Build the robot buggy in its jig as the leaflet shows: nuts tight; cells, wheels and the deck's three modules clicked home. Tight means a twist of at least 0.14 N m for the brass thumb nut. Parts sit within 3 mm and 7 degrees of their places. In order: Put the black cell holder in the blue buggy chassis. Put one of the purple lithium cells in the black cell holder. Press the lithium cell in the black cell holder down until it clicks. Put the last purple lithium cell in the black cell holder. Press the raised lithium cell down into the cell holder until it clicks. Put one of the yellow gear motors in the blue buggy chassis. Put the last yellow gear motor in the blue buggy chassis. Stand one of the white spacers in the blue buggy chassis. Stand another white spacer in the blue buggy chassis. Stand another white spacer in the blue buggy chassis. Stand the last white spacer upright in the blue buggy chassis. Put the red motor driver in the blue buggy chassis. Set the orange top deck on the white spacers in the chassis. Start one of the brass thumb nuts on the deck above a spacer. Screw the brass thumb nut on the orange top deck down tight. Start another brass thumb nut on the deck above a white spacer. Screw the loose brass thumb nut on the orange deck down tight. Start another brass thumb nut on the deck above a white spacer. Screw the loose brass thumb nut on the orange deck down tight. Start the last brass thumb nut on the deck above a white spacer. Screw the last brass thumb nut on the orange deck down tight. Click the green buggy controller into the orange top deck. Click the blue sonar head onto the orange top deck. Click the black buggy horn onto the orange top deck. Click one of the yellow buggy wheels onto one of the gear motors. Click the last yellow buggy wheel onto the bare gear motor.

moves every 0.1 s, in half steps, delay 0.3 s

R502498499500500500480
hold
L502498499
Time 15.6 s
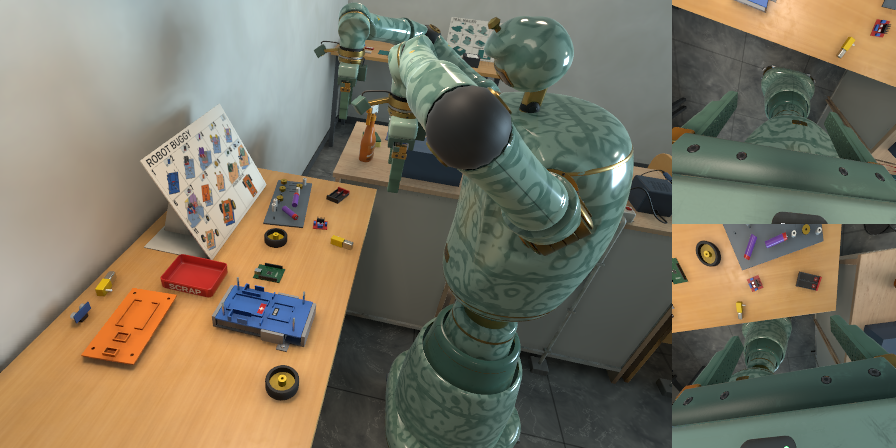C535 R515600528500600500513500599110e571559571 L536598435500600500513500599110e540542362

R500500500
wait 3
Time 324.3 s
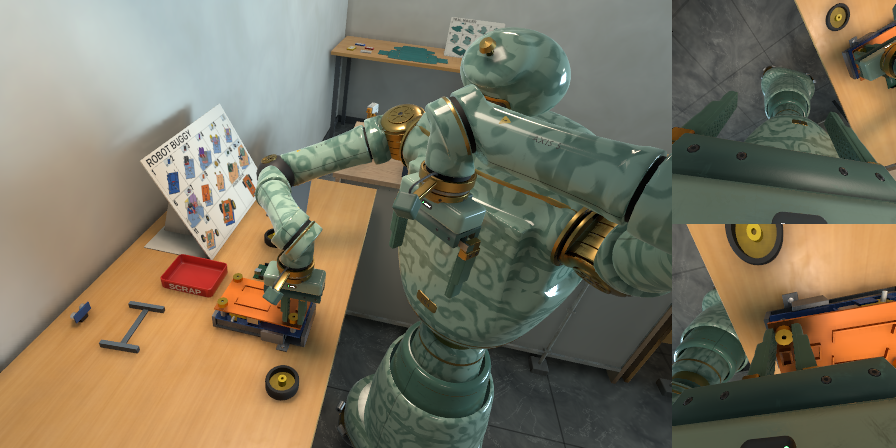C535 R492665396500600500402500519021e475619466 L538598365500600500446500584110e588542311

R500500500500500500500
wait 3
R500500500500490500510
R500500500500448500507
R500500500500404500500
R500498500500382500500
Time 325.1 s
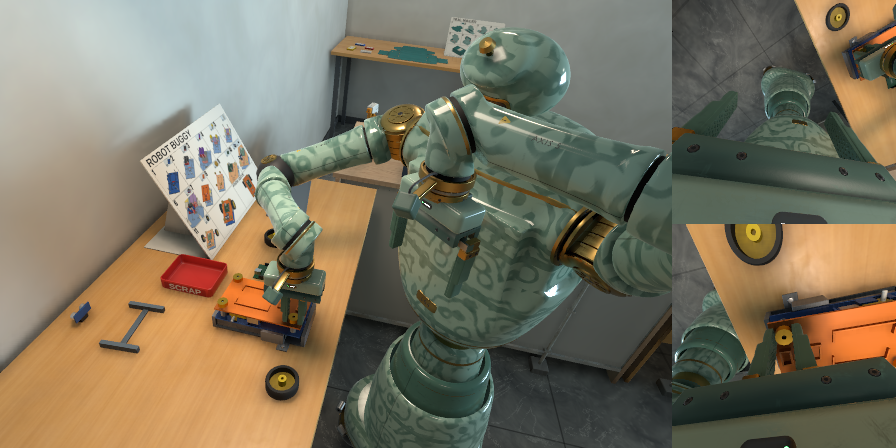C535 R492665396500600500401500517023e475619466 L538598365500600500446500584110e588542311

R501498502500378500500
R501498502500378500500
R500498500500378500500
R500498500500378500500
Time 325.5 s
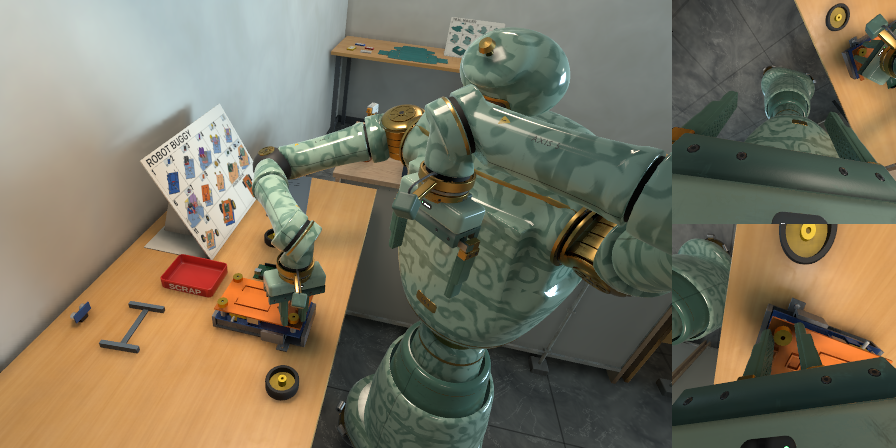C535 R492665396500600500424500435028e472612466 L538598365500600500446500584110e588542311

R500500500500378500500
R503500501500378500500
R502498499500378500500
R502498499500378500500
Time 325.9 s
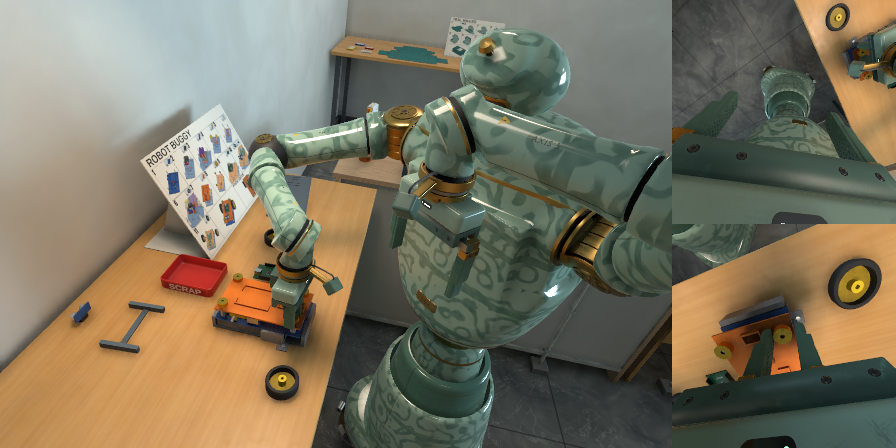C535 R492665396500600500491500400028e470605465 L538598365500600500446500584110e588542311

R500498500500376500500
R501498502500376500500
R500498500500378500500
R502500499500378500500
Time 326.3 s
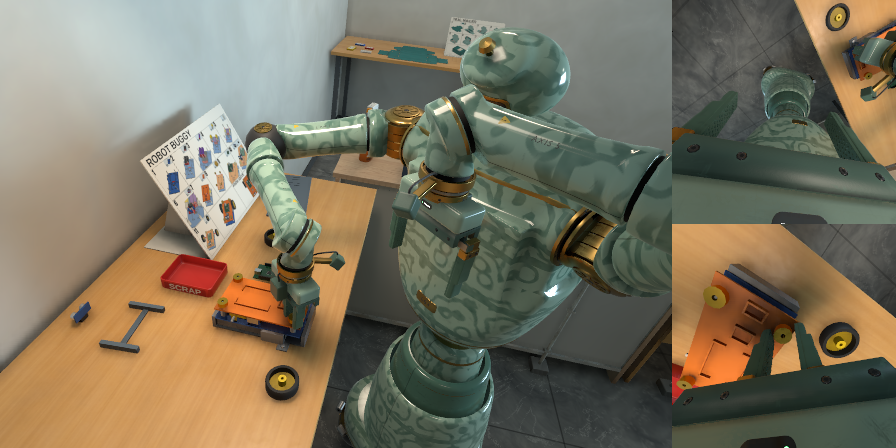C535 R492665396500600500572500430028e469598464 L538598365500600500446500584110e588542311

R502500499500380500500
R500498500500376500500
R500498500500376500500
R503498501500378500500
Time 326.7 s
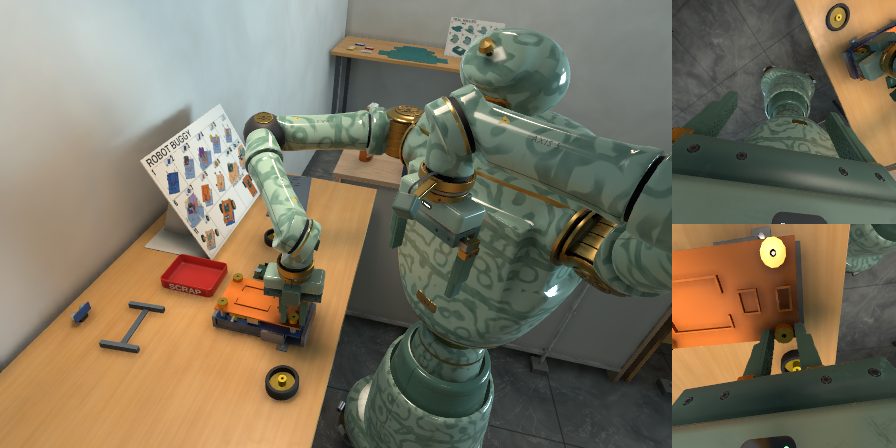C535 R492666396500600500599500510028e469591462 L538598365500600500446500584110e588542311

R503498501500380500500
R500498500500376500500
R500500500500376500500
R502500499500378500500
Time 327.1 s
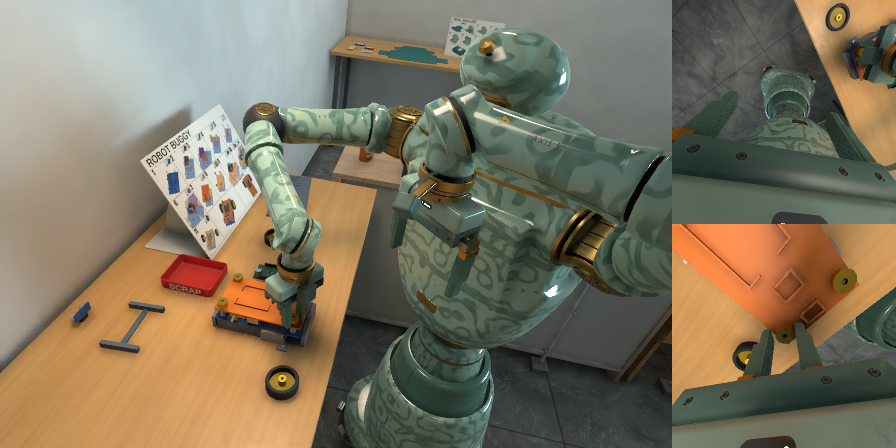C535 R492665396500600500555500584028e469585461 L538598365500600500446500584110e588542311

R503498501500376500500
R501498502500376500500
R501498502501376502500
R500498500501378502500
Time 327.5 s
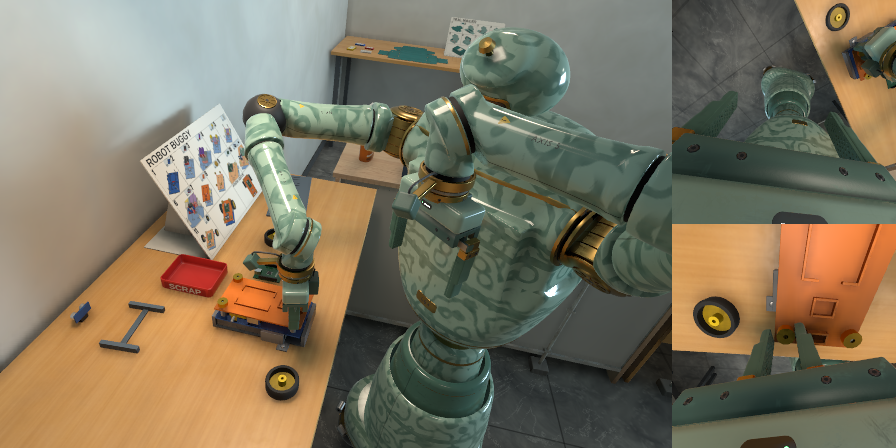C535 R492665396500600500470500595028e470580459 L538598365500600500446500584110e588542311

R502500499500386500500
R500500500500428500500
R500498500500472500500
hold
